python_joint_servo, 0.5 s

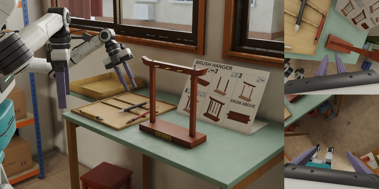R joints 124 37 -91 111 -57 98 -104, 351 -127 305, 0 0 -100, 0 -100 0, 128. L joints 62 46 -31 83 73 -95 -91, 601 312 201, 37 -32 -87, 83 -30 46, 28. Torso joints 379. Base. Camera 480 -1298 679, 10 95 -30, 99 -11 -1
right.servo_j([2.170, 0.643, -1.584, 1.937, -0.995, 1.712, -1.808])
right.gripper.move(0.128)
left.servo_j([1.081, 0.801, -0.538, 1.441, 1.267, -1.662, -1.581])
left.gripper.move(0.028)
torso.move(0.379)
base.move(0.000, 0.000, 0.000)

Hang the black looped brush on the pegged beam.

left.servo_j([0.986, 0.955, -0.525, 1.253, 1.256, -1.515, -2.170])
